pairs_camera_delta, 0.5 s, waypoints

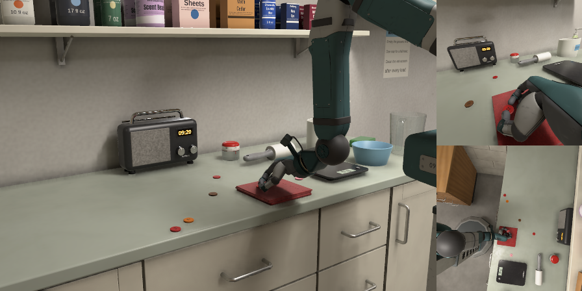R 107 110 1107, -72 67 20, 7 -22 97, 9, tips 18 30 107, 18 62 109, 6 45 65. Camera 371, -2 -98 -22

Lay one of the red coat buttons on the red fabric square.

position x=+4 y=+8 z=+1 rotation rx=-0.1 ry=+0.1 rz=-0.1 grip=-4 thumb thumb_x=-1 thumb_y=+1 thumb_z=-1 index index_x=+1 index_y=-5 index_z=-2 middle middle_x=+0 middle_y=-1 middle_z=+2
